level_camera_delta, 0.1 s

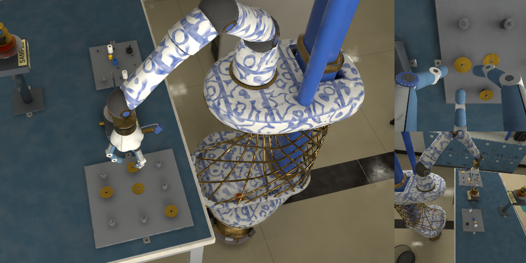R -163 1152 716, 0 100 0, -26 0 -97, 47, tips 0 -32 146, 27 16 147, -27 15 146. Base. Camera 2028, 3 82 58, 100 -3 0

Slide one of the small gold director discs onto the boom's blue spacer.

R502523496499500500499t500501500i500500500m500500500 B500500500
